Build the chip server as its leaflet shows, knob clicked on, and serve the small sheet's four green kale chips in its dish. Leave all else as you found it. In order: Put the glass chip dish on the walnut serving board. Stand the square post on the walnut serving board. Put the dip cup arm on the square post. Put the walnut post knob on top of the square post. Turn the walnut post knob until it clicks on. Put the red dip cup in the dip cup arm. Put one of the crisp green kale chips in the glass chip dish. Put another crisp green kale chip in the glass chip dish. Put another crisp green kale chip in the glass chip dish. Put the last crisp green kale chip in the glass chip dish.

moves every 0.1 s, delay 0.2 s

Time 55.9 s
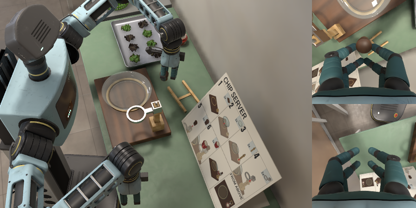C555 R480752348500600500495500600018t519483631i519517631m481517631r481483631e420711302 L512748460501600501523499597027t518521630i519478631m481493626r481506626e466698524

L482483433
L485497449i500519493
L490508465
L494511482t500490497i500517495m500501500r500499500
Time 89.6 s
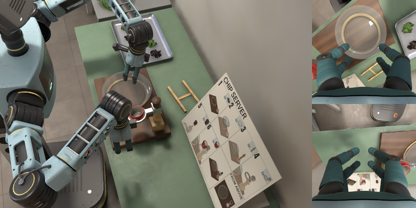C555 R471752389500600501476499597018t519483631i519517631m481517631r481483631e421711333 L477758475483598508527497596064t519540631i519460631m481460631r481540630e442699532

L489534583503501514500
L489536582503502513500
L489537581503502513500
L490538576503502512500
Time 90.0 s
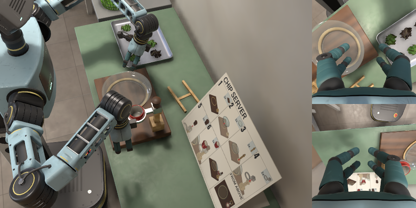C555 R471752389500600501476499597018t519483631i519517631m481517631r481483631e421711333 L474769503467594511529499596064t519540631i519460631m481460631r481540630e436707550

L491537570503501511500e488518520
L492534555502501508500e491514514
L494528540
L496518524
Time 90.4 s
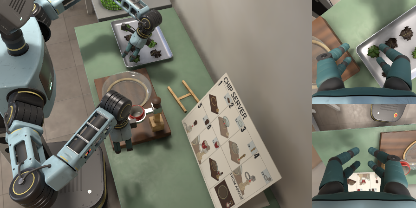C555 R471752389500600501476499597018t519483631i519517631m481517631r481483631e421711333 L472779523458590513530500595064t519540631i519460631m481460631r481540630e433712556

L497510512
hold
hold
L499500501
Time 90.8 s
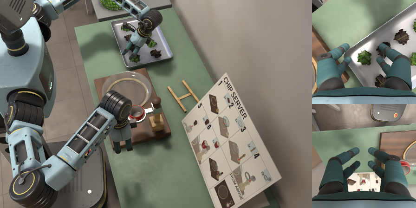C555 R471752389500600500476499597018t519483631i519517631m481517631r481483631e421711333 L471785531455588514531501595064t519540631i519460631m481460631r481540630e431715559

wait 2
L500507500500500499500t500498500i500503500m500503500r500497500
L500514500500500498500t500494500i500509500m500509500r500491500
L500521500t500498500i500503500m500503500r500497500
L500524500500500498500t500493500i500509500m500509500r500490500
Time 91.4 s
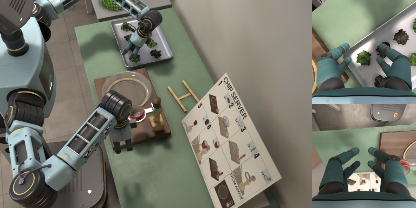C555 R471752389500600500476499597018t519483631i519517631m481517631r481483631e421711333 L471786531456588514531500595063t519540631i519461631m481461631r481539630e431715559

L499523500t500499500i500499500m500499500r500501500
L499521500
L499514500i500497500
hold
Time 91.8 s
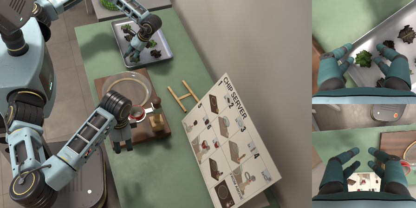C555 R471752389500600500476500597018t519483631i519517631m481517631r481483631e421711333 L471793531457589514531500595052t519534631i519467631m481467631r481533631e432718559

hold
hold
L499503501r500501501
Li500498501
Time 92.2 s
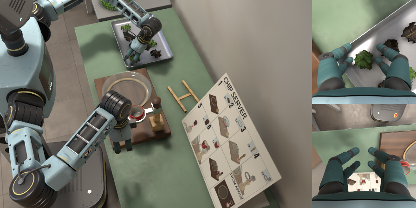C555 R471752389500600501476499597018t519483631i519517631m481517631r481483631e421711333 L471795531457589514531500595054t519535631i519466631m481465631r481535630e432719559

Lt500494501i500505501m500506501r500494501
L499501501t500488500i500512500m500512500r500488500
L499500501500500501500t500488500i500512500m500512500r500488500
Lt500494500i500510500m500512500r500488500
L499500501501500502500t500495500i500505500m500499500r500501500
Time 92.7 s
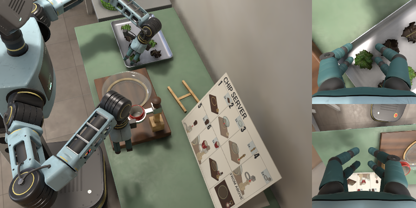C555 R471752389500600501476499597018t519483631i519517631m481517631r481483631e421711333 L471795531457589514531500595040t519528631i519471631m481468631r481531631e432719559

L499501500501500502500t500499500i500501500m500503499r500497499
L498499500501500502500
L498491500
L498482501
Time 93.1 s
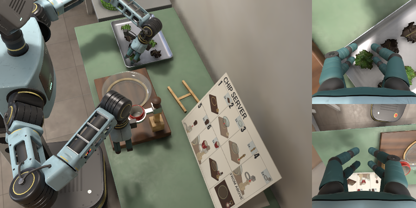C555 R471752389500600500476499597018t519483631i519517631m481517631r481483631e421711333 L471795531456589515531500595028t519522631i519478631m481469631r481531631e433719558

L499475501
L499474500
L499481500
hold
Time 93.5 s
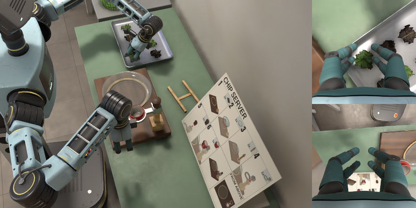C555 R471752389500600500476499597018t519483631i519517631m481517631r481483631e421711333 L471791531455588515531499595029t519523631i519477631m481469631r481531631e432717558

hold
hold
hold
hold
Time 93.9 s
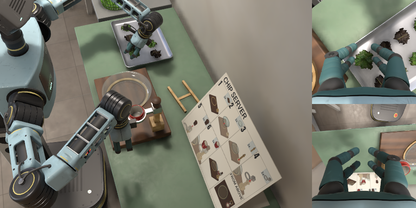C555 R471752389500600500476499597018t519483631i519517631m481517631r481483631e421711333 L471786531455588515531499595029t519523631i519477631m481469631r481531631e432716559

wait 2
L498489497
L497479491
L493468476500499500500
L488464459500498500500
L484468442500497501500
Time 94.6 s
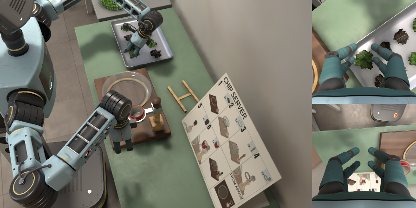C555 R471752389500600500476500597018t519483631i519517631m481517631r481483631e421711333 L471783529455588515531500595029t519523631i519477631m481469631r481531631e431714558

L481475430500496501500e516486476
L479485424500496501500
L478492421499496501500
L477500420499496500500
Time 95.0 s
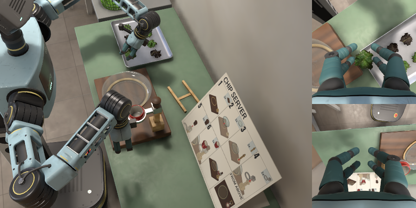C555 R471752389500600500476500597018t519483631i519517631m481517631r481483631e421711333 L467774515455588514529499596029t519523631i519477631m481469631r481531631e434710555

L477506421499496501500
L479514428499496500500
L482520438
L487525457
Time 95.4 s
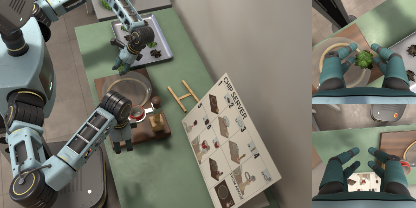C555 R471752389500600500476500597018t519483631i519517631m481517631r481483631e421711333 L460773489454588513525499597029t519523631i519477631m481469631r481531631e442709541

L492527476
L495528490499499501500
L497525497
L498518500
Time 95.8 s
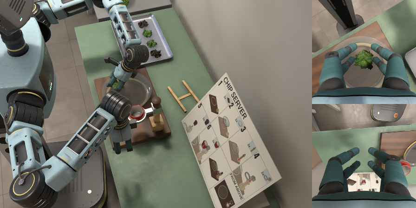C555 R471752389500600501476499597018t519483631i519517631m481517631r481483631e421711333 L456781475454588512523499597029t519523631i519477631m481469631r481531631e446713534

hold
hold
hold
hold
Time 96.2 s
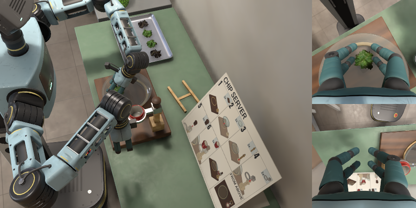C555 R471752389500600501476499597018t519483631i519517631m481517631r481483631e421711333 L456786475453587511523500597029t519523631i519477631m481469631r481531631e446715533

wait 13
L499499500500500501500t500503500i500497500m500502500r500498500
L499499500500500502500t500508500i500492500m500498500r500502500
L499498500t500512500i500488500m500495500r500505500
L499489501t500510500i500489500r500505500
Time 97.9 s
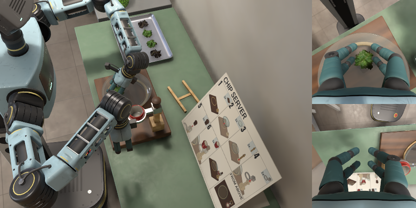C555 R471752389500600501476499597018t519483631i519517631m481517631r481483631e421711333 L456786475452587511523500597032t519524631i519476631m481469631r481531631e446716533

L499477504
L499467517500501500500
L499463533500503500500
L499468554499506499500
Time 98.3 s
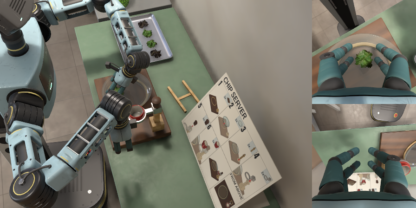C555 R471752389500600501476499597018t519483631i519517631m481517631r481483631e421711333 L456783475451587511523500597054t519535631i519465631m481465631r481535631e446713534

L499476570499509499500
L500484580499511499500
L500490585500513499500
L500493586500513499500e463496545
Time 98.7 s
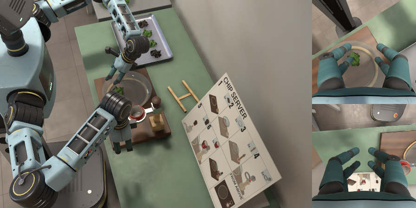C555 R471752389500600501476499597018t519483631i519517631m481517631r481483631e421711333 L456773491453587513528501596055t519536631i519464631m481465631r481536631e438709548

L499496587501514499500
L499497587501514499500
L499499588501514499500
L499501588501514499500
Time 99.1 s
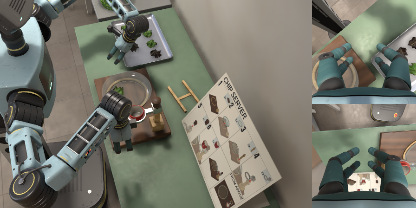C555 R471752389500600501476499597018t519483631i519517631m481517631r481483631e421711333 L457771516456588518541501591055t519536631i519464631m481465631r481536631e427708562

L499503588501514499500
L499506588501514499500
L499508587501513500500
L499511587501513500500e469509516
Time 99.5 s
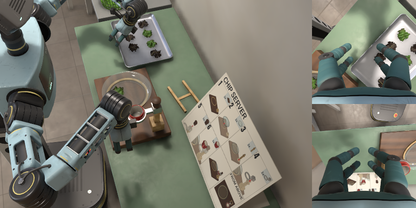C555 R471752389500600501476499597018t519483631i519517631m481517631r481483631e421711333 L458771543460589524553501585055t519536631i519464631m481465631r481536631e414712572

L499515585502513500500
L499521580502513500500
L499526571502512500500
L499528554502509500500
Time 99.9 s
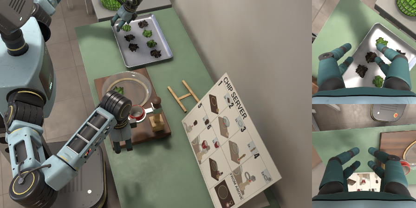C555 R471752389500600501476499597018t519483631i519517631m481517631r481483631e421711333 L459775569464589528563501577055t519536631i519464631m481465631r481536631e405715576

L499527536
L499520520
hold
hold
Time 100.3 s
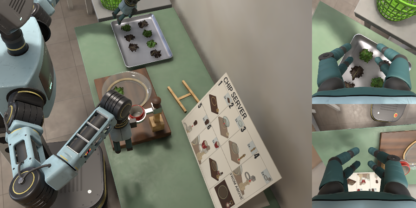C555 R471752390500600500476500597018t519483631i519517631m481517631r481483631e421711333 L459783585466588532570501572055t519536631i519464631m481465631r481536631e403718577

hold
hold
hold
hold
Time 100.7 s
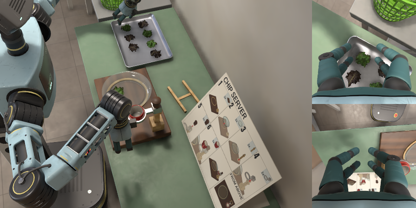C555 R471752389500600500476500597018t519483631i519517631m481517631r481483631e421711333 L459785587467588533571500571055t519536631i519464631m481465631r481536631e403718577

hold
hold
L499499498
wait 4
L499506499499500499500t500502500i500499500m500498500r500502500
L499513498499500498500
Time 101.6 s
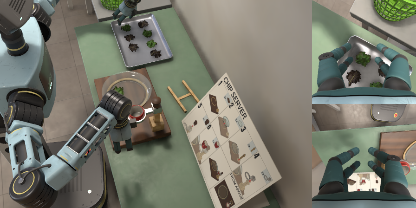C555 R471752389500600500476500597018t519483631i519517631m481517631r481483631e421711333 L459785586467588533571500571055t519536631i519464631m481465631r481536631e403718577

L498520498r500501500
L498523498499500498500i500499500
L498522498499500499500
L499520499
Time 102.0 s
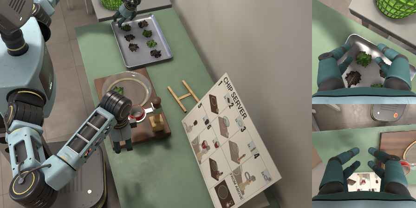C555 R471752389500600500476500597018t519483631i519517631m481517631r481483631e421711333 L459789586468589532570500571057t519537631i519464631m481463631r481537631e403719578

L499513499
hold
hold
hold
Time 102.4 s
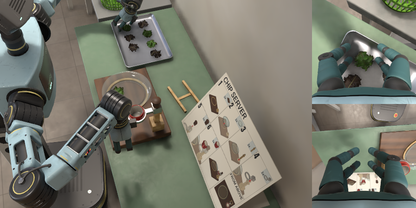C555 R471752389500600500476500597018t519483631i519517631m481517631r481483631e421711333 L459795585468589532570500571058t519537631i519463631m481463631r481537631e404721577

hold
Lt500494500i500506500m500506500r500494500
L499500500501500501500t500488500i500512500m500512500r500488500
Lt500488500i500512500
L499500500502500502500t500488500i500512500m500512500r500488500
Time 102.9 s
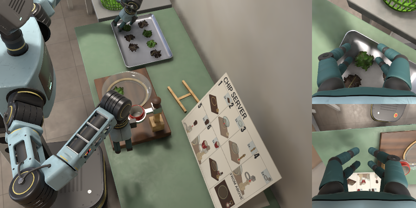C555 R471752389500600500476500597018t519483631i519517631m481517631r481483631e421711333 L459795585468589532570500571057t519537631i519464631m481463631r481537631e404721577

L499500501t500495500i500505500m500499500r500501500
L499499501m500502500r500498500
L499491501501500501500m500503499r500497499
L499482500i500500499
